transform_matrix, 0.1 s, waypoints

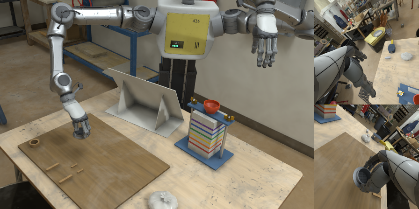R 546 -480 139, 1 -1 -100, 75 66 0, 54, tips 13 15 134, 26 83 136, 7 86 136, -11 47 60. L 621 192 560, 0 0 -100, -100 0 0, 104, tips 9 10 133, 25 -112 135, 6 -113 135, -11 -113 131. Base. Camera 1613 -204 953, -85 4 -52, 2 100 6
right matrix: -0.664 0.748 0.006 0.546 0.748 0.664 -0.009 -0.480 -0.011 -0.001 -1.000 0.139; gripper: 0.054; thumb: 0.013 0.015 0.134; index: 0.026 0.083 0.136; middle: 0.007 0.086 0.136; ring: -0.011 0.047 0.060
left matrix: 0.000 -1.000 -0.003 0.621 -1.000 0.000 0.002 0.192 -0.002 0.003 -1.000 0.560; gripper: 0.104; thumb: 0.009 0.010 0.133; index: 0.025 -0.112 0.135; middle: 0.006 -0.113 0.135; ring: -0.011 -0.113 0.131
base: 0.000 0.000 0.000

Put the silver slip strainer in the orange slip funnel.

right matrix: -0.805 0.593 0.003 0.539 0.593 0.805 0.001 -0.419 -0.001 0.002 -1.000 0.156; gripper: 0.039; thumb: 0.014 0.033 0.132; index: 0.025 0.072 0.134; middle: 0.007 0.077 0.134
left matrix: -0.001 -1.000 -0.001 0.621 -1.000 0.001 0.000 0.193 0.000 0.001 -1.000 0.560
base: 0.000 0.000 0.001
